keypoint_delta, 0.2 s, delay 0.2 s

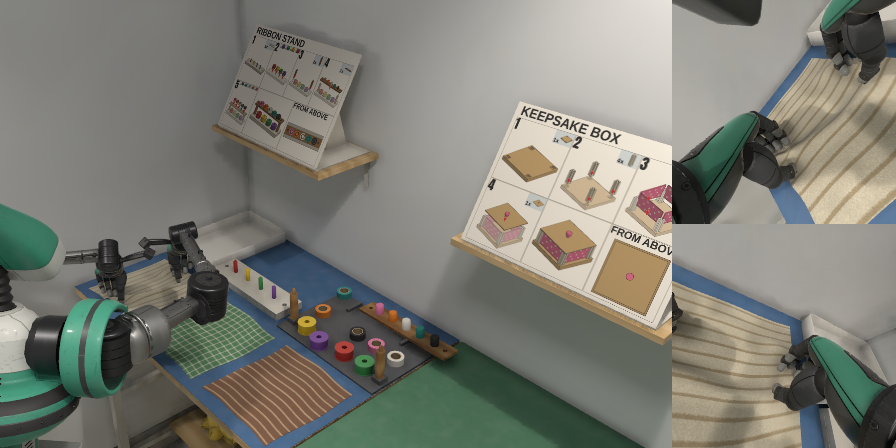R -452 1150 1827, -1 100 0, -34 0 94, 26, tips 15 30 123, 21 64 125, 4 79 125, -12 66 122, -28 68 110. L -587 1150 1719, 0 100 0, 34 0 -94, 28, tips 15 -25 124, 21 -68 125, 4 -69 125, -12 -69 122, -28 -71 109. Base. Camera 1165, 0 47 88, 100 -1 0

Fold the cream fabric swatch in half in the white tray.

R503505495491499521509500472t501510496i500494498m500485498r500499500l500499500 L500501500502499496499499505t499500500i500500500m500500500r500500500l500500500 B500500500
